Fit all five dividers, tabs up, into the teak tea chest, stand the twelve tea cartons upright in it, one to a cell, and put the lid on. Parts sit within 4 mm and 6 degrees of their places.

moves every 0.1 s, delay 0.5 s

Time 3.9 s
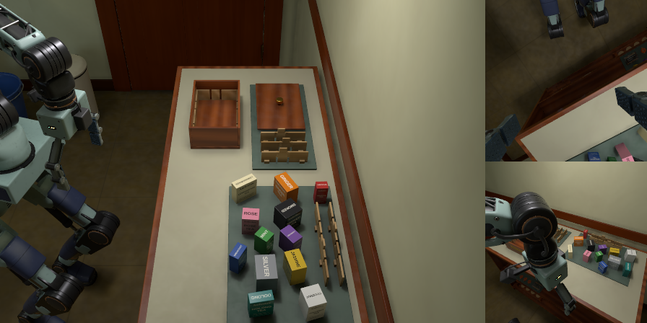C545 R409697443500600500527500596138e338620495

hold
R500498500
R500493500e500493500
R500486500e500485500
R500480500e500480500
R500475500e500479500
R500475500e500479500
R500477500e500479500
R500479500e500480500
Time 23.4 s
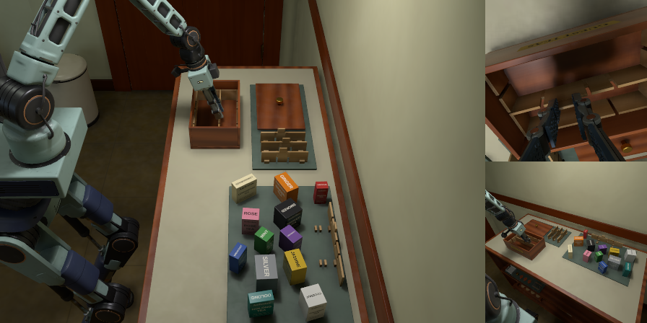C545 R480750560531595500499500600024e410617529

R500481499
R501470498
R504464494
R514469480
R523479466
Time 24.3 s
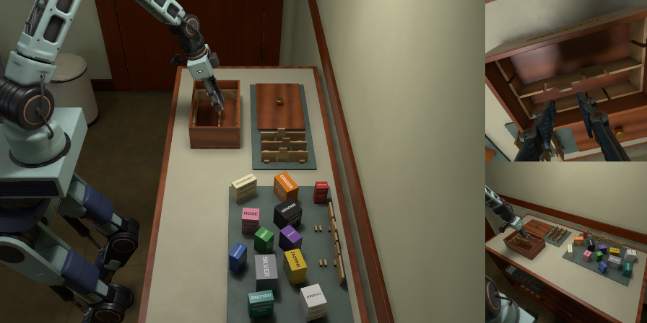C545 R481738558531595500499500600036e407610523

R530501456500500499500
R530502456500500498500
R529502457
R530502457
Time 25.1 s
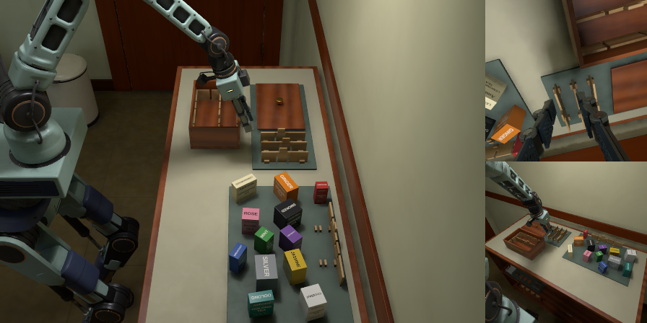C545 R506732523534594500499500600036e420607502

R529503456500500498500
R529502456
R530501456500500498500
R529502458
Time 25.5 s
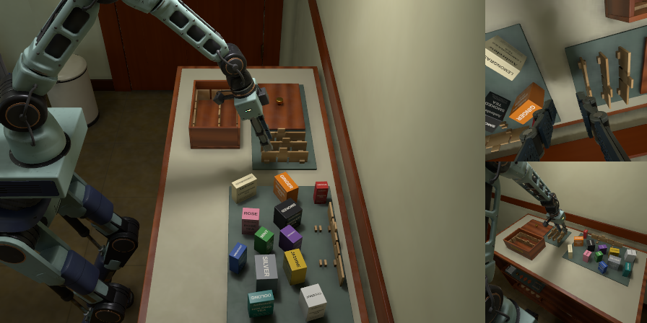C545 R519733504536593500499500600036e429610491

R529502457500500498500
R529503457
R530504457500500498500
R530506458500500498500
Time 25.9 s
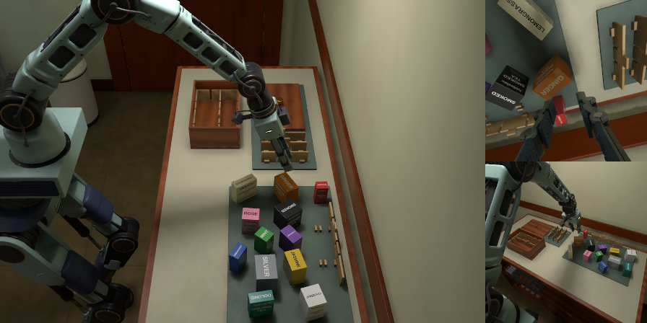C545 R532734484537593500500500600036e437615479

R527509460500500498500
R523511465
R516512476
R509512487
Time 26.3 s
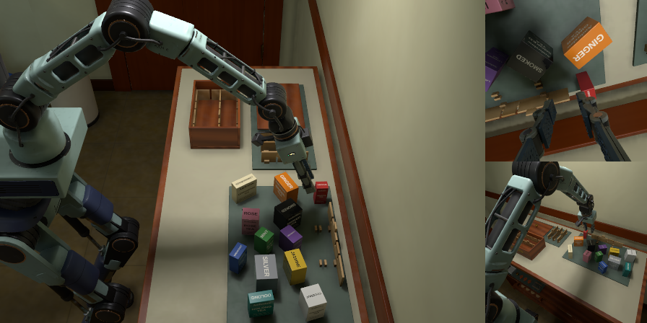C545 R545735465539592500499500600036e444624467

R504507495
hold
hold
hold
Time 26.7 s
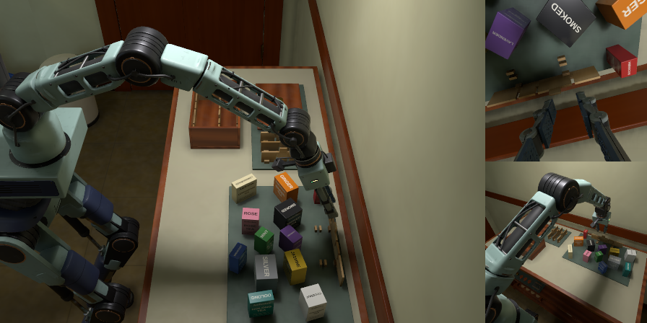C545 R557738448540592500499500600036e450637457

R500507500
R500515500
R500519501
R500518501
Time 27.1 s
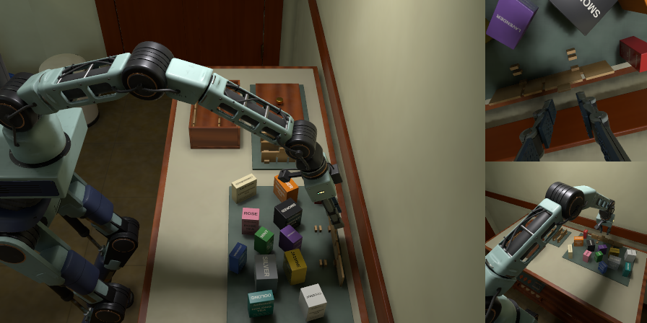C545 R560741444540591500499500600036e452642455

R500514500
R500510500
R500504500
R500501500
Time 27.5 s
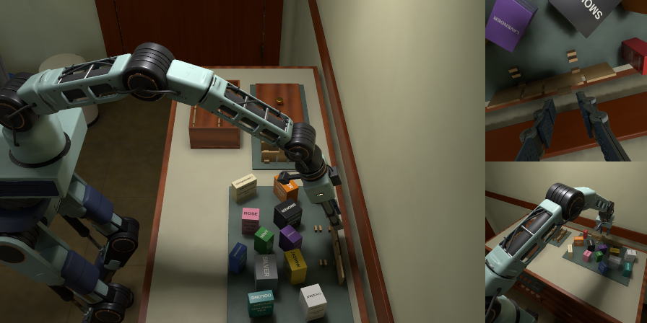C545 R560745444541591500499500600036e453643455

hold
R500500500500500500475
hold
hold
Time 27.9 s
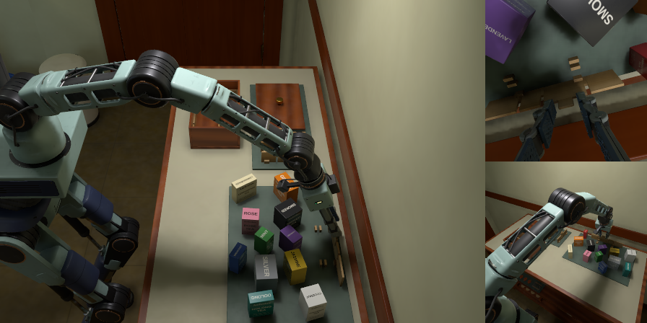C545 R560751444541591500499500600036e454647455

hold
hold
hold
hold
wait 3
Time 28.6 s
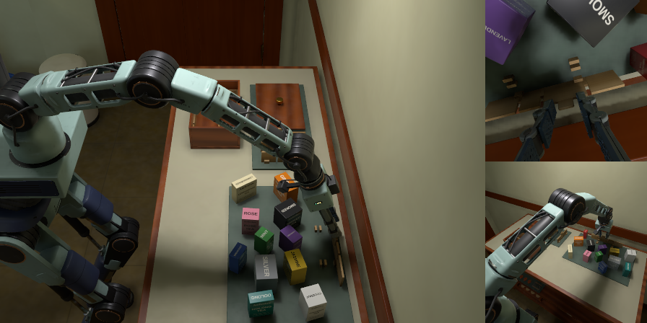C545 R560751445541591500499500600036e454647455

hold
hold
R500491500
R500480500
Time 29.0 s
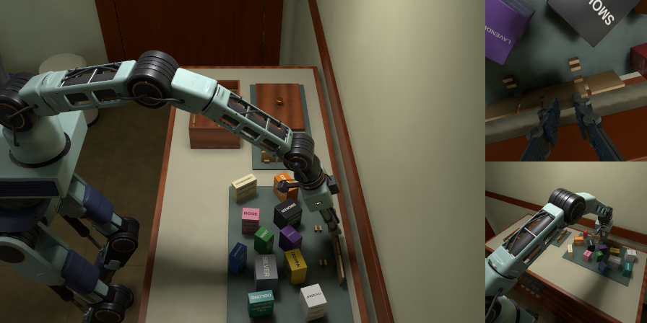C545 R560751445541591500499500600023e454647455

R498468503500498500500
R495461507500494500500
R489458515500486500500
R483461523500479500500
R480469528500475500500
